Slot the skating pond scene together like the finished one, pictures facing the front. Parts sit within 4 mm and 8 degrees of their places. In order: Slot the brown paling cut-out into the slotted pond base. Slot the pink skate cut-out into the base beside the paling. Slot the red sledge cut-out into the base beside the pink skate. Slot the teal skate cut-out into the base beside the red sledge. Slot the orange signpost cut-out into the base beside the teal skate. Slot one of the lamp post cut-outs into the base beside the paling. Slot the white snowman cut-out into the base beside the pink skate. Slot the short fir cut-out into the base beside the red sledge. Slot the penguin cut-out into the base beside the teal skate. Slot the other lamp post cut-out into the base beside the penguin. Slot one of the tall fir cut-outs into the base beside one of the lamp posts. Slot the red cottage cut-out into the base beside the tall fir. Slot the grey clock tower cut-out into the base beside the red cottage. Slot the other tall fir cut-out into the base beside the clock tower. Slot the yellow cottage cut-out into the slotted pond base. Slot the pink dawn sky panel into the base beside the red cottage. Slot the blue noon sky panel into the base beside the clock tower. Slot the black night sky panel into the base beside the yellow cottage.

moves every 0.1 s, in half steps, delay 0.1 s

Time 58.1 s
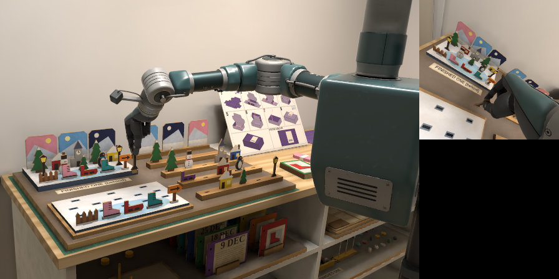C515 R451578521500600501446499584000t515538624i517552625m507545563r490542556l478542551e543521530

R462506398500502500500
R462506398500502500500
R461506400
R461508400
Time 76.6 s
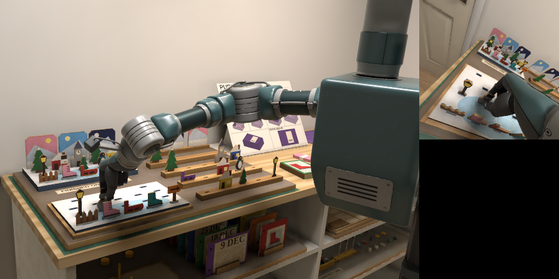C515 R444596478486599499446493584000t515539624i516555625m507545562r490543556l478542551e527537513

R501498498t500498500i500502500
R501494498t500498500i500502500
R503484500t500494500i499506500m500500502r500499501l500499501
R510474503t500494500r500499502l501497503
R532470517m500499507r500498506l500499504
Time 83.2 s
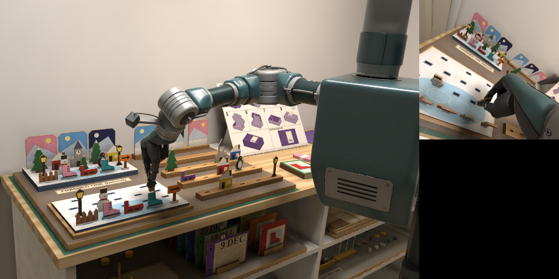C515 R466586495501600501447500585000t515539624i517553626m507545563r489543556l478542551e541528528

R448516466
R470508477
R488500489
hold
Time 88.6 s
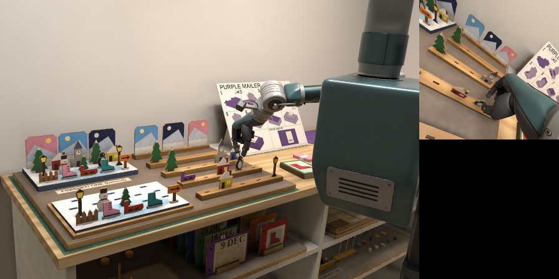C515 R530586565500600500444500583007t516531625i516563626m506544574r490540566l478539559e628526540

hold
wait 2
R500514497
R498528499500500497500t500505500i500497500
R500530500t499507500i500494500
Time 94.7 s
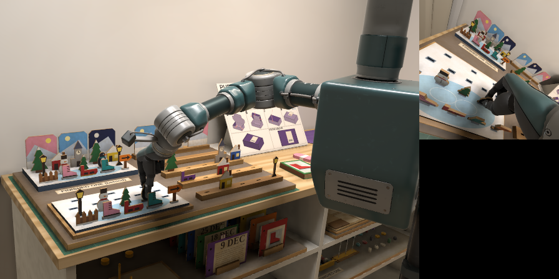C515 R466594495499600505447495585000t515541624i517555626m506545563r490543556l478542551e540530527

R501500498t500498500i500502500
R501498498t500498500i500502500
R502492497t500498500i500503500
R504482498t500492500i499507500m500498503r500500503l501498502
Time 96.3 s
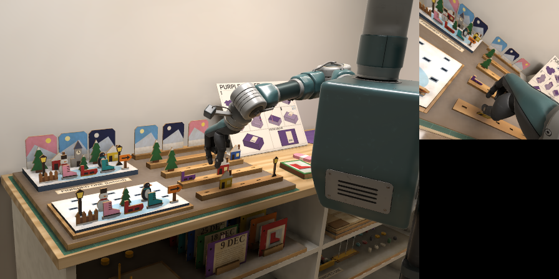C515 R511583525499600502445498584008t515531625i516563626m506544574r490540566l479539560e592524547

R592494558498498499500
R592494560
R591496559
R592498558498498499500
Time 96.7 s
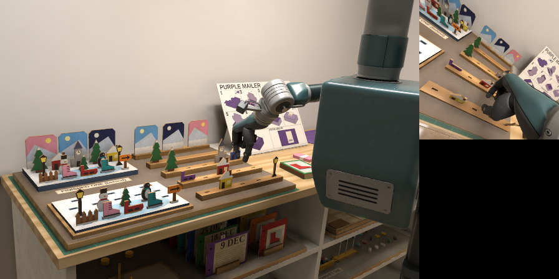C515 R531582538500600501444499583008t515531625i516563626m506544574r490540566l479539560e622526542

R592498558
R588498557e599518430
R578500552
R558502536
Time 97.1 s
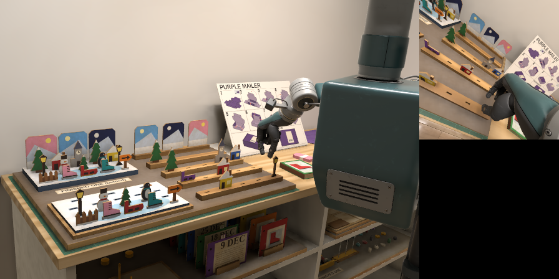C515 R551582551500600499443500583008t515531625i516563626m506544574r490540566l479539560e647529529

R536504522
R516502509
hold
hold
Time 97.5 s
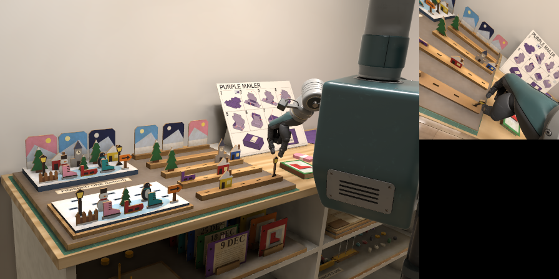C515 R558582556500600500443500582008t515531625i516563626m506544574r490540566l479539560e655530522

hold
hold
R500510497501500498500
R500522497t500504500i500496500
R500524497t500506500i500493500
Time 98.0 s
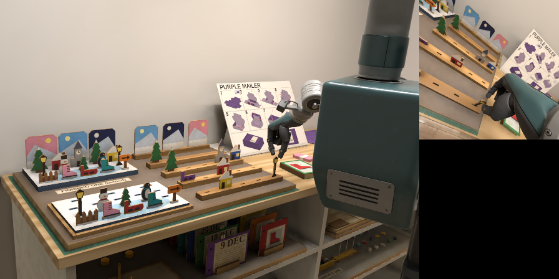C515 R558584556501600500443500582008t515531625i516563626m506544574r490540566l479539560e654530522

R500520497t500506500
R500514497t500506500i501493500
Rt500505499i501493499
R501502498t500505500
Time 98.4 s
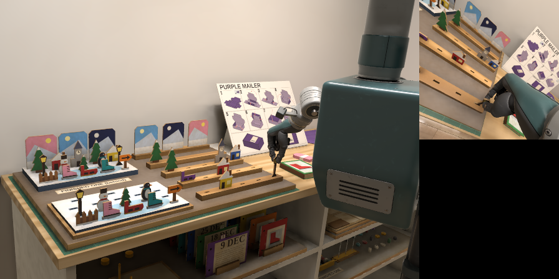C515 R558588556501600500444500583000t515538625i516555627m506544574r490540566l479539560e654530522

R500502497t500503499i501495499
R500504497t501508497i501492497m500500498r500501498l500501499
Rt501512495i502488495m500500497r500500497l501500497
Rt502513495i502487495m500500497l501500497
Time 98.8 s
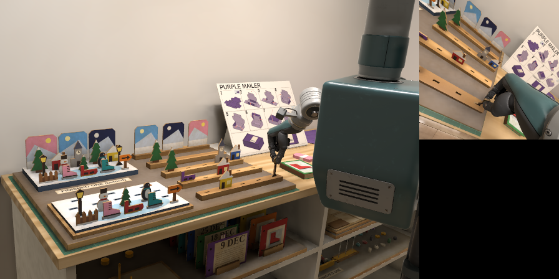C515 R558588556501600500444500583000t515538625i516553626m506544573r490540565l479539559e654530522

R500496497i502488496m500500497r500500497l501501497
R500482497t502512496m500500497r500500497l501500497
R498468496m500500497r500500497l500500498
R487458490m500500497r500500497l500500498
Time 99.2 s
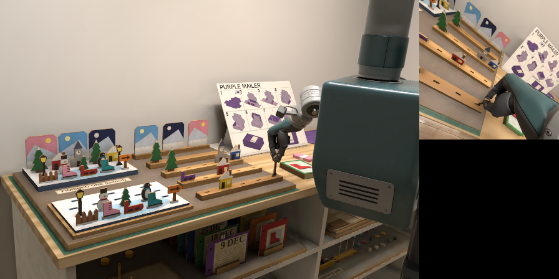C515 R558586556501600500443500583000t515539624i516553626m506544569r491540562l479539555e654530522

R472454481
R447458464500502500500m500500497r500500497l500501498
R424462452
R413466446m500500497r499501498l500501498
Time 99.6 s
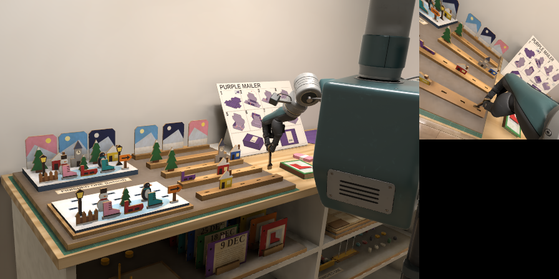C515 R550577550500600500444500583000t515539624i516553626m506544566r491540558l479540553e649529527

R411470442500502500500
R410476439
R409478441500502500500m500501499r500501499l500501499
R409482441500504500500e372468536
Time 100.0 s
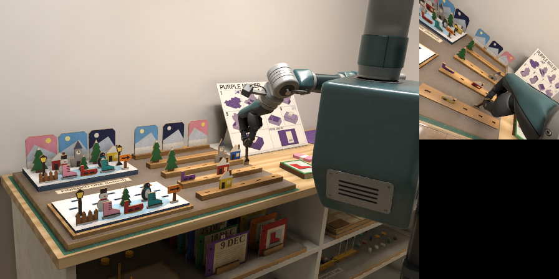C515 R530571538501600500445500584000t515539624i516553626m507544564r490541557l479541552e627525541

R408486440500504500500e372464526
R409492441r500502499e376472514
R410500439500502500500
R410508439500504500500
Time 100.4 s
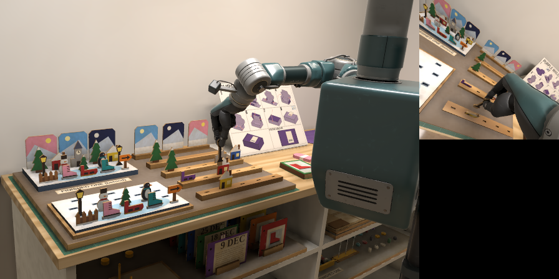C515 R509569526501600501447500585000t515539624i516553626m506545563r490542556l478542551e598519547

R409516441
R411526442
R415534443
R426544449
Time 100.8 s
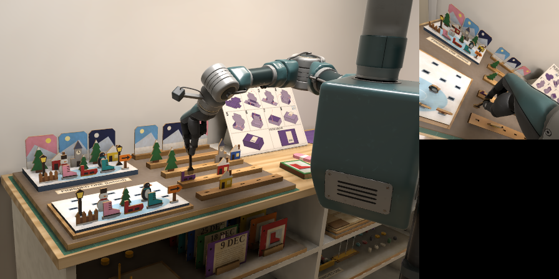C515 R490573513502600501449500586000t515539624i516553626m506545563r490543556l478542551e571518543

R437550457
R457542470
R476528482
R492512491
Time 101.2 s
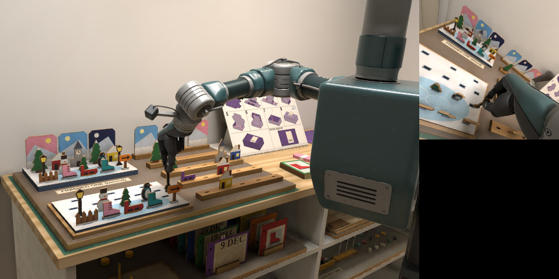C515 R477583505501600501449500586000t515539624i516553626m506545563r490543556l478542551e554523537

hold
hold
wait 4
R500502500499500502500
R499504502499498502500
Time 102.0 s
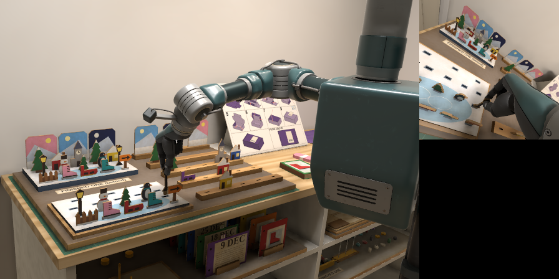C515 R477584505501600501449500586000t515539624i516553626m506545563r490543556l478542551e553524536

R497508500
R498510499
R500510497
R501510498
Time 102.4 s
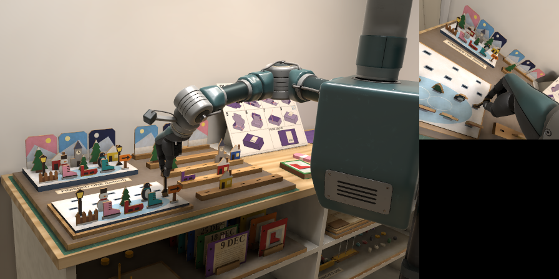C515 R476585506500600500448500585000t515539624i516553626m506545563r490543556l478542551e553525537

hold
hold
R501502496
hold
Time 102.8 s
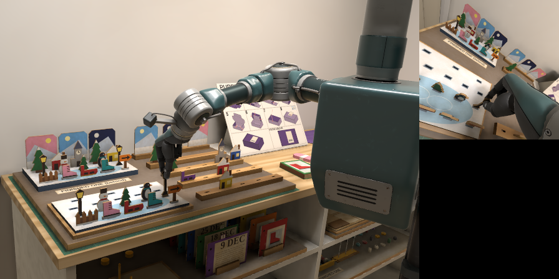C515 R476587506500600500448500585000t515539624i516553626m506545563r490543556l478542551e553526537

hold
R502502497503500502500
R505504494508500506500
R506506489510498507500
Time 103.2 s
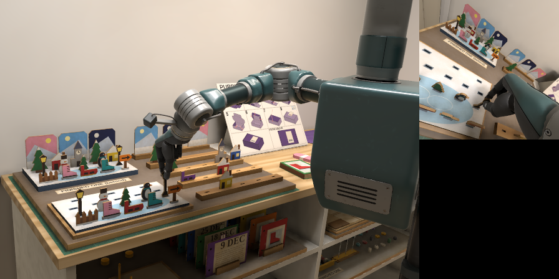C515 R476587506499600501448499585000t515539624i516553626m506545563r490543556l478542551e553526537

R506508489508500506500
R506508492506500505500t503512496
R501506496
hold
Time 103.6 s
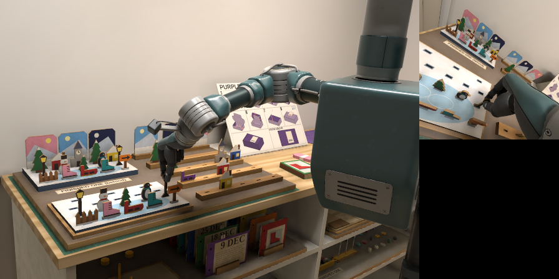C515 R477588504494600507448491585000t515539624i516553626m506545563r490543556l478542551e552527536

hold
R501504498t503511497i502489496
Rt502505498i501495498
R501502498t500499500i500501500
hold
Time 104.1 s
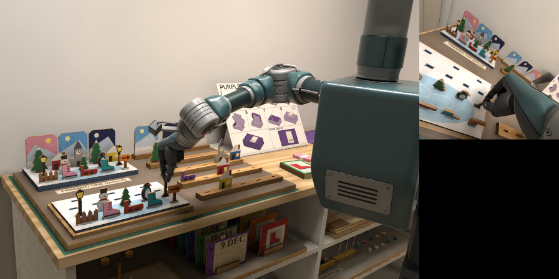C515 R477588504494600507448491585000t515539624i516553626m506545563r490543556l478542551e552527536

R501500498t500498500i500501500
R501496498t500498500i500502500
R500492497t500497500i499503500
R500480497t500492500i499509499m500500503r500499502l500499501
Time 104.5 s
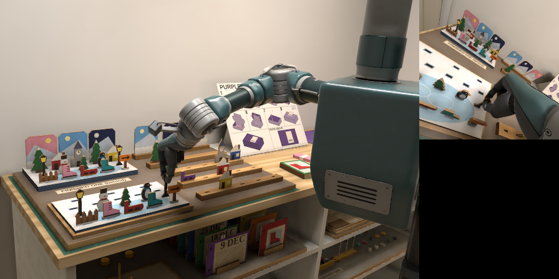C515 R477589504495600507448491585000t515537624i516555626m507545563r490543556l478542551e553527536

R499464504t500494500i499507499m500499507r500498506l501498505
R494448531t500497500m500499504r500499505l500499504
R486442557m500499506r500499503l500499503
R481450581497498498500m500499505r500498504l501498503
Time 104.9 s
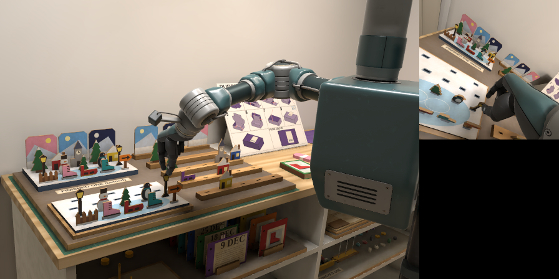C515 R477581507494600507448491585008t515530624i515562625m507544568r490541560l479540555e555523537

R479464597495496496500m500500505l501498503
R477476603498496496500
R476484605498496496500r500500502l500500501
R476492605497498498500l500501501
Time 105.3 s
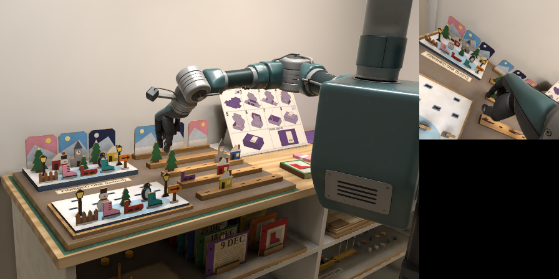C515 R472573528497600504446495584008t515531624i515563625m507544574r490539564l479538558e563519541

R477498606497498498500r500501501
R477504606497496498500r500501501l500501501
R476510605
R479518597500500500500
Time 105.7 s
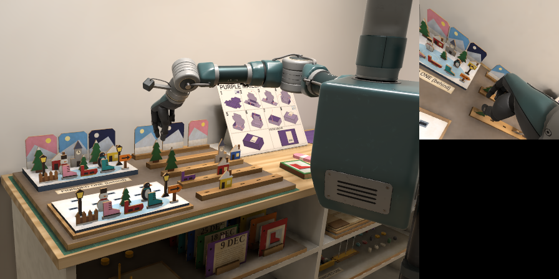C515 R467573551500600501443499582008t515531624i515563625m507544574r490540566l479539559e565520541

R481524584500500500500
R486524557
R493522532
R497512510
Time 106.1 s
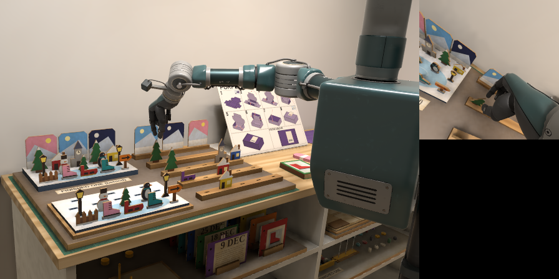C515 R463577570501600500443501582008t515531624i515563625m507544574r490540566l479539559e561524540

hold
hold
R501500496
hold
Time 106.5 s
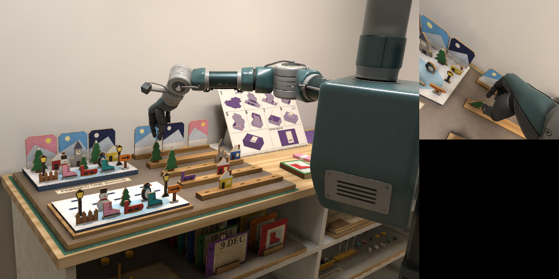C515 R462579572500600500443500582008t515531624i515563625m507544574r490540566l479539559e560525540

hold
hold
R500514497
R500530497t500503500i500499500
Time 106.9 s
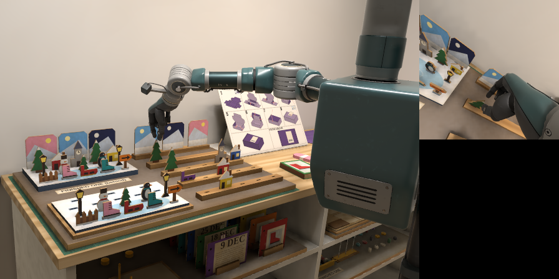C515 R462579572500600500443500582008t515531624i515563625m507544574r490540566l479539559e560525540

R501534498t500505500i500496500
R501526498
R502516497t500504500i500496500
R501508496t500504500i500496500
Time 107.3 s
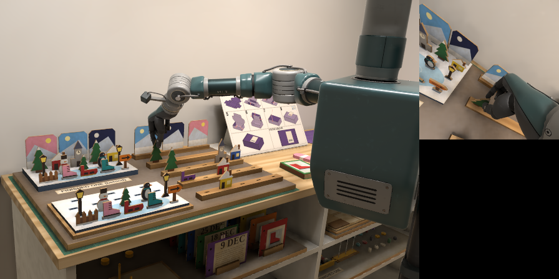C515 R462586572500600500443500582002t515535624i516560625m507544574r490540566l479539559e559528540

Rt500504500i500496500
R501502498t500504500i501496500
Rt500504500i501496500
Rt500501499i500499499
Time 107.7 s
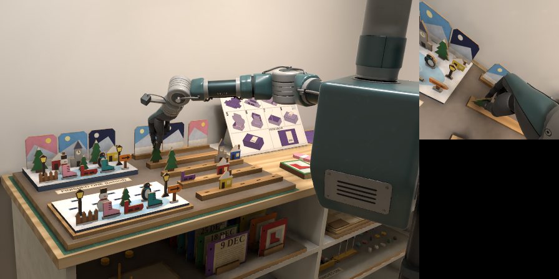C515 R462587572500600500443500582000t515539625i516556626m507544574r490540566l479539559e559528540

Rt501505498i501495498m500500499r500500499l500500499
R501496496t501510496i501491496m500500497r500500497l501500497
R501482496t501511496i502489496
R499466494m500500497r500500497l501501497
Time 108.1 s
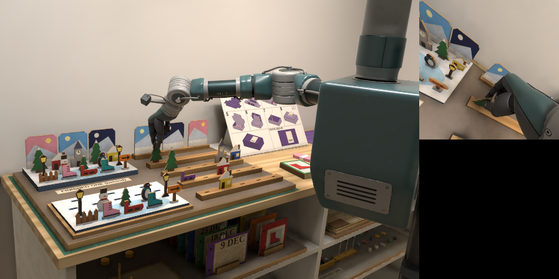C515 R462587572500600500443500582000t515540624i516555625m507544572r490540564l479539557e559528540

R495458484m500500497r500500497l500500498
R490460467m500500497l500500498
R476468439m500500497r500500497l500500498
R466478413e468482483
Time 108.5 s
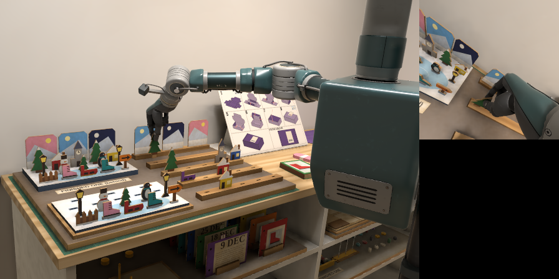C515 R460579568500600500443500582000t515541624i517555625m507544568r491540561l479540555e559525539

R460486397501502498500m500500497r499500497l500501498
R460492394
R459496396500502500500m500500497r500501498l500501498
R460498397
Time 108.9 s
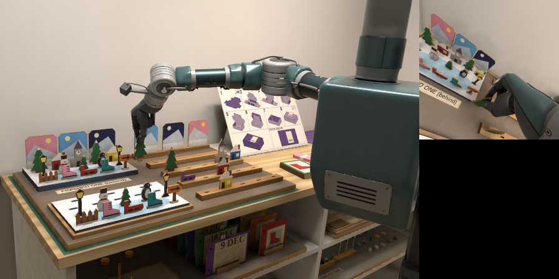C515 R451576546500600501444499583000t515541624i517555625m507544565r490540558l479541552e551522535

R459498396500502500500
R459500396498504499500m500501499r499501499l500501499
R459502396
R460506394500502500500
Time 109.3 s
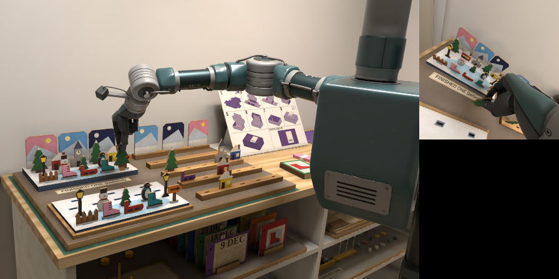C515 R442576524501600500446500584000t515541624i517555625m507545563r490541557l478542551e539521526

R460506397500502500500r500502499
R460508397500502500500
R460508397
R460510397
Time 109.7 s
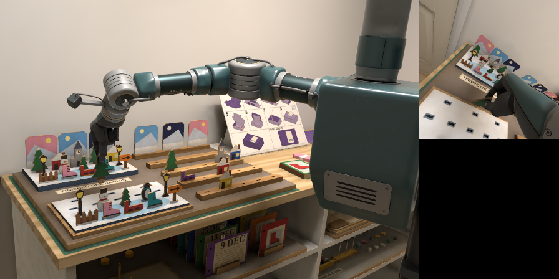C515 R433578501501600500447500585000t515541624i517555625m507545563r490543556l478542551e526522513

R461512402e452532421
R467514412e458534423
R477516437e470524437
R486512462
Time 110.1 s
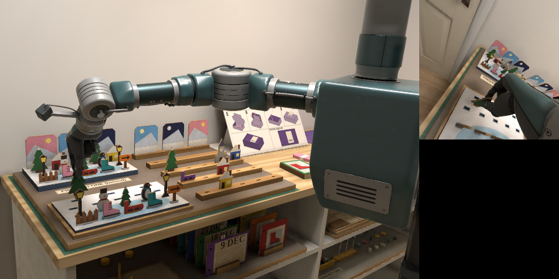C515 R425581481501600500447500585000t515541624i517555625m507545563r490543556l478542551e516527496

R495504484
R501500496
hold
Rt502509497
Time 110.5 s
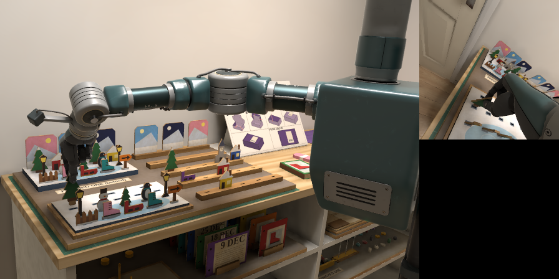C515 R424582478501600501447500585000t515541624i517555625m507545563r490543556l478542551e514528491

hold
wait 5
R503500500
hold
hold
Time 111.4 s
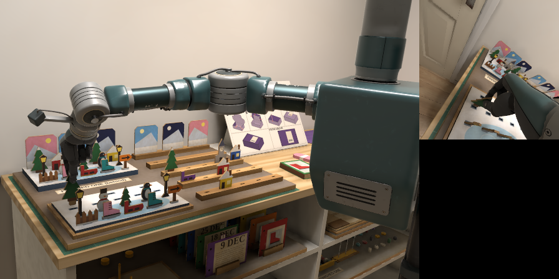C515 R424582478500600501447500585000t516540624i517555625m507545563r490543556l478542551e514528491

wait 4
R504500498
R505504496
R504508495501498498500
R502510497
R502510497
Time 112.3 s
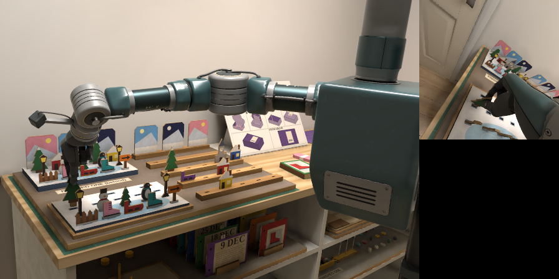C515 R424583478501600501447500585000t516540624i517555625m507545563r490543556l478542551e514529491

R504510498
R503508500
R501506498
hold
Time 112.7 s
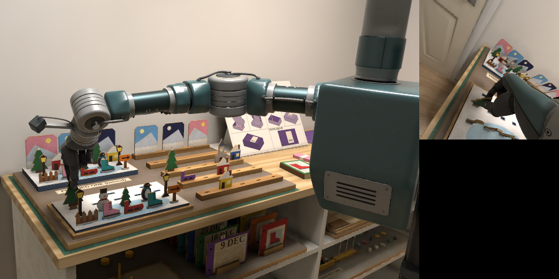C515 R425586478501600501446500584000t516540624i517555625m507545563r490543556l478542551e514530491

hold
hold
R504502498502500501500
R505506496505500504500
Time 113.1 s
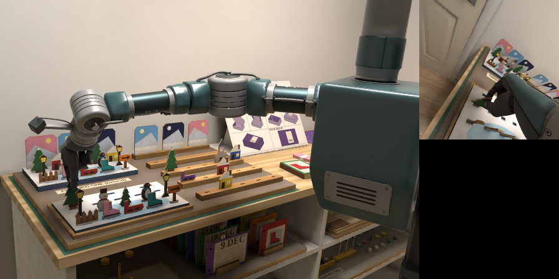C515 R425586478501600501446500584000t516540624i517555625m507545563r490543556l478542551e514530491

R505510496505500504500e502516501
R504510495505500504500e501524498
R502508497e501518498
R502506497
